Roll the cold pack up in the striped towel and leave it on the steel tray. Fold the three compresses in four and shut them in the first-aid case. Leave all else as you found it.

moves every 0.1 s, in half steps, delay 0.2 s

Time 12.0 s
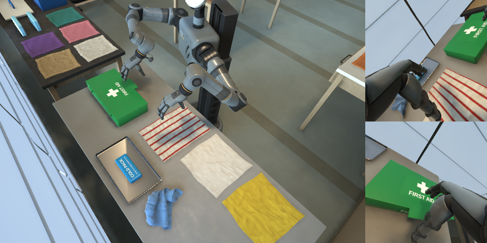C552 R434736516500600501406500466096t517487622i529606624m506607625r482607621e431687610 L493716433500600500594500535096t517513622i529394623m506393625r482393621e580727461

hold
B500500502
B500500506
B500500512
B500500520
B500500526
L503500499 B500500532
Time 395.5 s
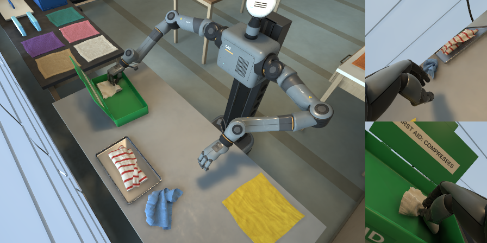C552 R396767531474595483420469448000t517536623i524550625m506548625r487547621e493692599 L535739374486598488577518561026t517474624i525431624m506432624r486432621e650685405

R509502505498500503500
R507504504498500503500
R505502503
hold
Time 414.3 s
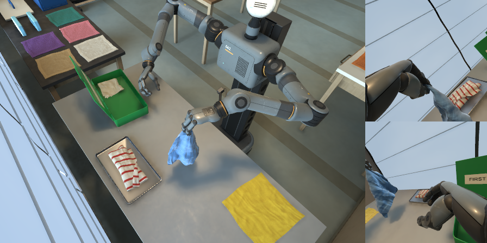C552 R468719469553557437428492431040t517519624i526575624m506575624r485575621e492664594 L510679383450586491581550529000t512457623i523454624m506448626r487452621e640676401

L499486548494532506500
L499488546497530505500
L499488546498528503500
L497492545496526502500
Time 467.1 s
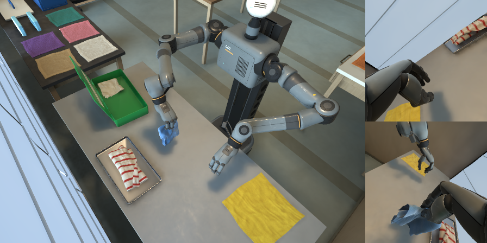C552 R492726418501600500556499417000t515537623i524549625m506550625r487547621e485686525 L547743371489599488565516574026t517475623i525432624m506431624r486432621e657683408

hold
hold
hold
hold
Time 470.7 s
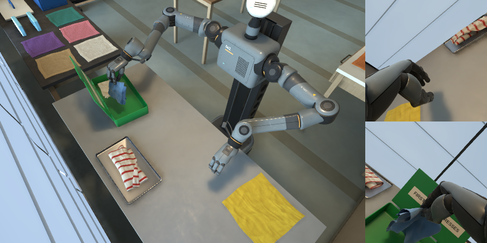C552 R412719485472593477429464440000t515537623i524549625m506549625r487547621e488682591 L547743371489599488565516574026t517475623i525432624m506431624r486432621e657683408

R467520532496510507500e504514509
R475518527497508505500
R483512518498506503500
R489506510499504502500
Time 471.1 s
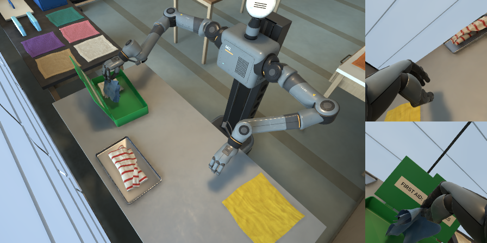C552 R403724494464590476426457449000t515537623i524549625m506549625r487547621e489684593 L547743371489599488565516574026t517475623i525432624m506431624r486432621e657683408

hold
hold
R500500500
hold
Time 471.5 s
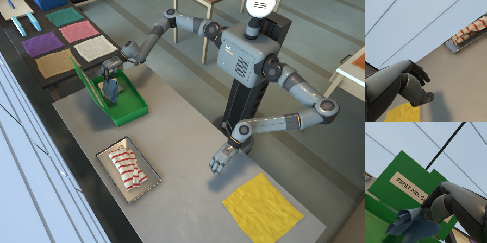C552 R402725496463590476425457450000t515537623i524549625m506549625r487547621e489685593 L547743371489599488565516574026t517475623i525432624m506431624r486432621e657683408

hold
hold
hold
hold
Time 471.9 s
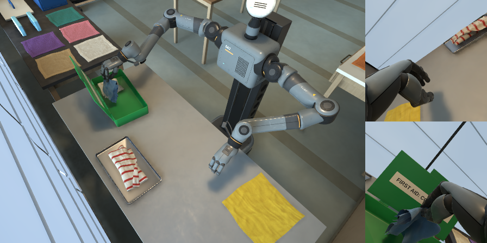C552 R402725496463590477425457450000t515537623i524550625m506549625r487547621e489685593 L547743371489599488565516574026t517475623i525432624m506431624r486432621e657683408

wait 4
R500500500
R497502498
R493506496499500502500
R492508493
R492512490497502501500
R490512489
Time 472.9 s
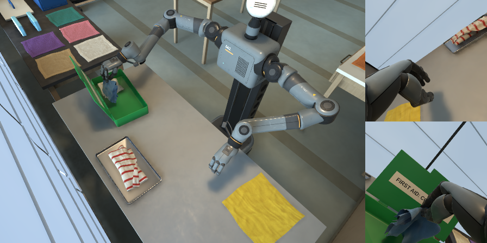C552 R400727494463590476425456450000t515537623i524549625m506549625r487547621e488687592 L547743371489599488565516574026t517475623i525432624m506431624r486432621e657683408

R487516490499500502500
R487520490498500503500
R490524494
R494524494498500503500
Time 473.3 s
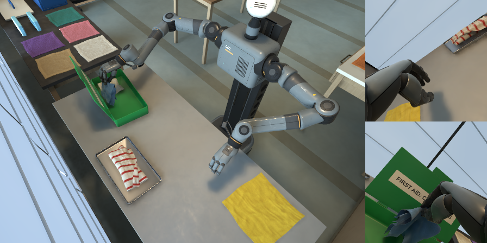C552 R398731492461589475426454451000t515537623i524549625m506549625r487547621e487691589 L547743371489599488565516574026t517475623i525432624m506431624r486432621e657683408

R498524496
R502528501
R505528503
R508528507
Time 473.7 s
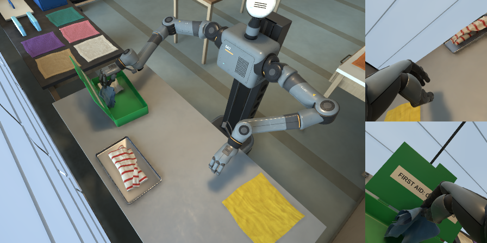C552 R397736492460588474426453452000t515537623i524549625m506549625r487547621e487696588 L547743371489599488565516574026t517475623i525432624m506431624r486432621e657683408

R509526508
R512528507
R512526507499500497500
R512524507500500496500
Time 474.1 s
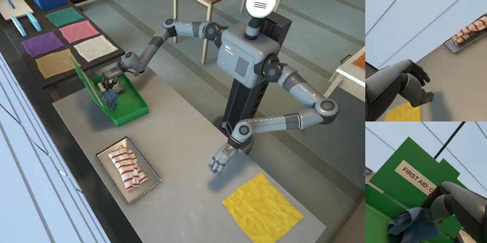C552 R399742493460588474426453452000t515537623i524549625m506549625r487547621e489699590 L547743371489599488565516574026t517475623i525432624m506431624r486432621e657683408

R514524508502500497500
R516524509
R516524512501500498500
R516522512502500497500
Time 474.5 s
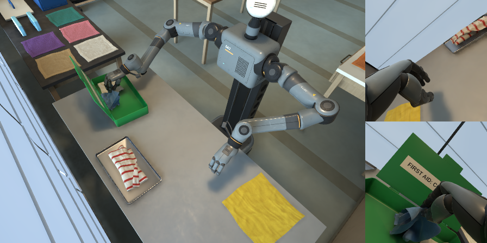C552 R403748495462589475425455451000t515537623i524549625m506549625r487547621e490701591 L547743371489599488565516574026t517475623i525432624m506431624r486432621e657683408

R516520512
R517522510502500497500
R517524510502500497500e504494509
R517524510502500497500e504492509
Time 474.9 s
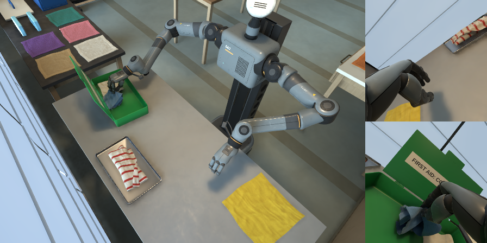C552 R406752498464590476424457451000t515537623i524550625m506549625r487547621e492702594 L547743371489599488565516574026t517475623i525432624m506431624r486432621e657683408

R515522511503500495500e505498507
R515522511503500495500e505502507
R516522509502500497500
R516522512504500498500
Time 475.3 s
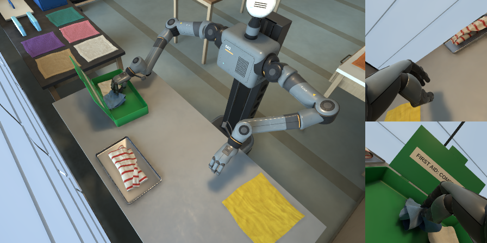C552 R409757500467592478423460450000t515537623i524550625m506549625r487547621e493701596 L547743371489599488565516574026t517475623i525432624m506431624r486432621e657683408

R516522512505500496500
R517522510503500495500
R516520509
R515518511501500498500
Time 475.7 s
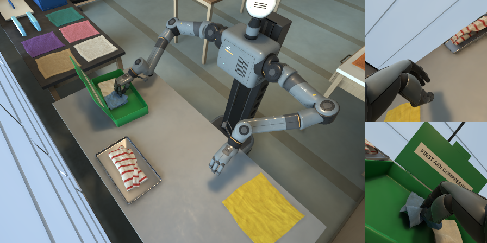C552 R413762502470593480422464449000t515537623i524550625m506549625r487547621e494702597 L547743371489599488565516574026t517475623i525432624m506431624r486432621e657683408

R514516508501500498500
R512514507
R509510505
R506508506
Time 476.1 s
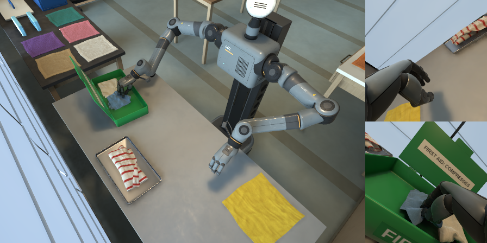C552 R416765504471594481422465449000t515537623i524550625m506549625r487547621e495703599 L547743371489599488565516574026t517475623i525432624m506431624r486432621e657683408

R504506505501500498500
R503504502
hold
hold
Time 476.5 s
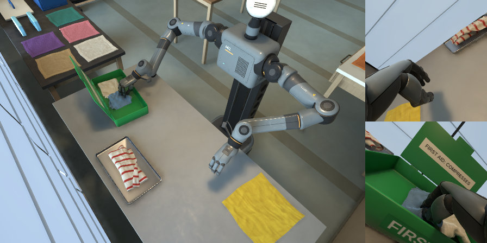C552 R417767505471594481421466449000t515537623i524550625m506549625r487547621e496703599 L547743371489599488565516574026t517475623i525432624m506431624r486432621e657683408

hold
Rt506534483i498480490m500490494r500502500
Rt504517493i500494497m500500498r499508500
Rt502498499i501511500m500513500r499515500
Rt502490501i501516501m500513500r498518501
Rt502486501i502519500m500515500r499511500
Rt500489501i501510499m500508500r499506500
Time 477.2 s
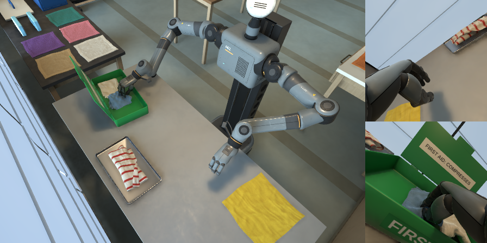C552 R417767505471594481421466449005t517537622i524558625m506559624r486561621e496703599 L547743371489599488565516574026t517475623i525432624m506431624r486432621e657683408

Rt500496500i500502499r500501499
hold
Rt500501500m500499500
Rt500504500i500501500r500496500
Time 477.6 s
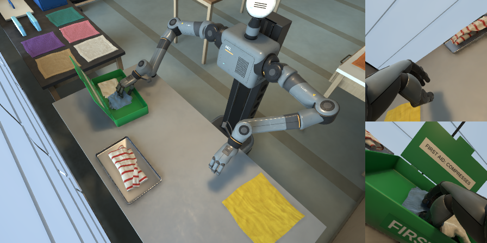C552 R417767505471594481421466449024t517527623i525567624m506567624r486566621e496703599 L547743371489599488565516574026t517475623i525432624m506431624r486432621e657683408

Rt500508499i500499500
Rt501511498i500496499m500498499
Rm500498499
Rt500503500i500498500r500499500
R502498501t499498500m500499500r500498500
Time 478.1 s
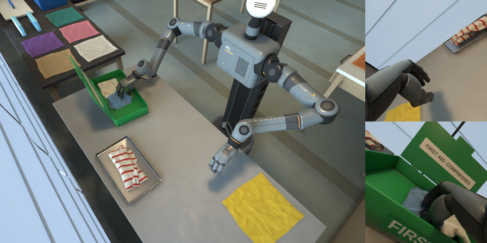C552 R417767505471594481421466449011t518537622i525564624m506565624r486562621e496703599 L547743371489599488565516574026t517475623i525432624m506431624r486432621e657683408

R503494502t499496501i500501501
R505486503501500498500t499491502i500502501m500502501r500505500
R509478505503500495500
R509468505505500496500t500494501
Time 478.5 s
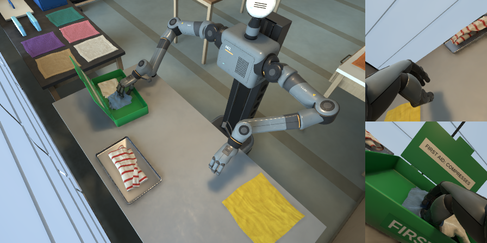C552 R418766505472594481421466449013t517535622i525564624m506564624r486561621e496701600 L547743371489599488565516574026t517475623i525432624m506431624r486432621e657683408

R508458502505500496500
R507452500503500495500
R507448500503500495500
R507450500503500495500
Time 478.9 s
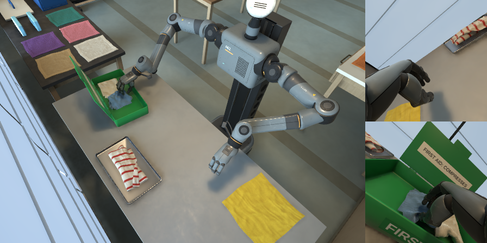C552 R419758506475595484420470448022t517528624i525566625m506566624r486566621e495693601 L547743371489599488565516574026t517475623i525432624m506431624r486432621e657683408

R508454498503500495500
R511460493503500495500
R515464486503500495500
R519466479503500495500e495480493
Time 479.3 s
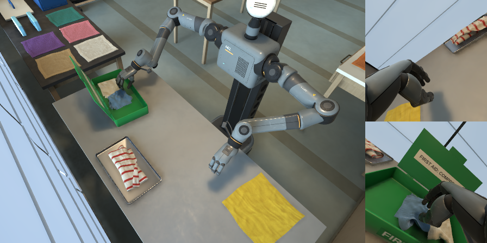C552 R421748506478597486419474447022t517527624i525566625m506566624r486566621e495685602 L547743371489599488565516574026t517475623i525432624m506431624r486432621e657683408

R523468472503500495500e493484491
R526470467505500496500
R528474463505500496500
R528478461503500495500
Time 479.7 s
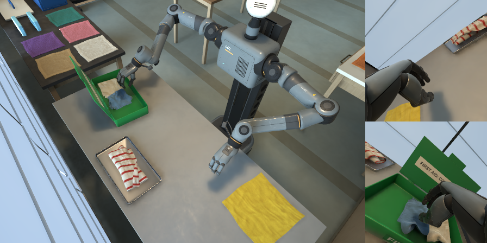C552 R426741501482598488418478447022t517527624i525566625m506566624r486566621e493682600 L547743371489599488565516574026t517475623i525432624m506431624r486432621e657683408

R525484466
R521490473501500498500
R513494482501500498500
R505498491
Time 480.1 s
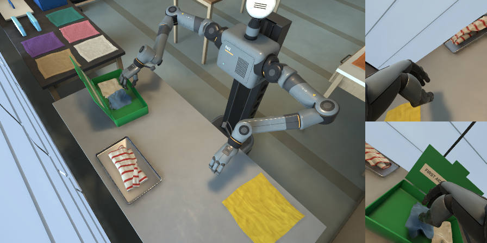C552 R431737493485598490418482446022t517527624i525566625m506566624r486566621e491684596 L547743371489599488565516574026t517475623i525432624m506431624r486432621e657683408

R502500497
hold
hold
R503500499500498500500t500496500i500505500m500505500r500504500 L497498505t500507500i501494500m500493500r499493500
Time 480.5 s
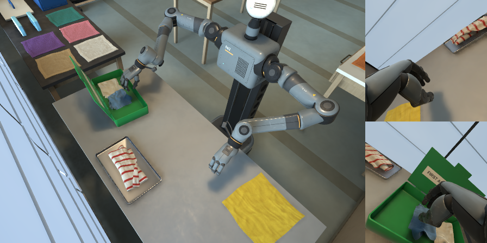C552 R433736491485598491417482446022t517527624i525566625m506566624r486566621e490684595 L547743371489599488565516574026t517475623i525432624m506431624r486432621e657683408

R504500498500496500500t500490500i501510500m500510500r499510500 L494498510t500509500i501492500m500491500r499491500
R506500494501494498500t500490500i501510500m500510500r499510500 L490498522502498501500
R510500492501492498500 L483498532502496501500
R513502487500490500500 L477498542501494498500
R517502482503488499500 L472498551501494498500i500499500
